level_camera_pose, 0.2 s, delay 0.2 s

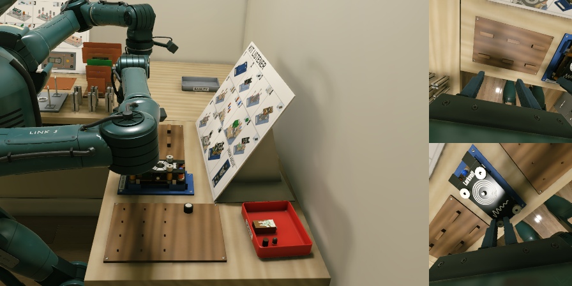R -154 522 921, 0 100 0, -46 0 -89, 14. L -168 453 1123, 0 100 0, 8 0 -100, 68. Base. Camera 584, 3 46 89, 100 -7 0
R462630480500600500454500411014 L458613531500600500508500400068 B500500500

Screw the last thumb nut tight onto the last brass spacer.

R461630480500600501405500469000
